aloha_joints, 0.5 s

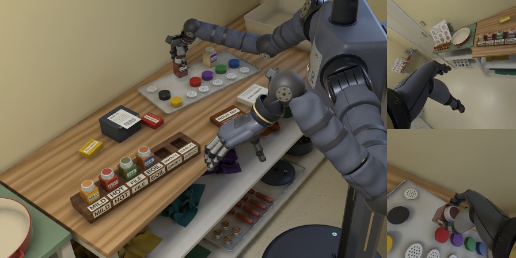R joints 28 38 3 68 8 -73 41, 569 -606 121, 0 0 -100, 56 -83 0, 42, tips 15 17 124, 24 74 125, 7 74 126, -9 41 58, -21 40 53. L joints -21 80 65 121 89 -98 22, 374 440 464, 0 0 -100, -100 0 0, 96, tips 15 12 123, 21 -106 124, 4 -106 125, -13 -107 122, -28 -104 102. Torso joints 808. Base. Camera 409 1328 1238, 5 -79 -61, -100 -1 -6
[-0.370, 1.392, 1.136, 2.118, 1.550, -1.715, 0.388, 1.00, 0.015, 0.012, 0.123, 0.021, -0.106, 0.124, 0.004, -0.106, 0.125, -0.013, -0.107, 0.122, -0.028, -0.104, 0.102, 0.487, 0.671, 0.058, 1.186, 0.146, -1.281, 0.714, 0.44, 0.015, 0.017, 0.124, 0.024, 0.074, 0.125, 0.007, 0.074, 0.126, -0.009, 0.041, 0.058, -0.021, 0.040, 0.053, 0.808, 0.000, 0.000, 0.000]

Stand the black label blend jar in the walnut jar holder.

[-0.370, 1.390, 1.137, 2.117, 1.550, -1.716, 0.385, 1.00, 0.015, 0.012, 0.123, 0.021, -0.106, 0.124, 0.004, -0.106, 0.125, -0.013, -0.107, 0.122, -0.028, -0.104, 0.102, 0.441, 0.515, -0.072, 1.491, 0.011, -1.512, 0.887, 0.28, 0.018, 0.047, 0.117, 0.022, 0.059, 0.122, 0.006, 0.059, 0.121, -0.010, 0.043, 0.056, -0.021, 0.042, 0.051, 0.808, 0.000, 0.000, 0.000]
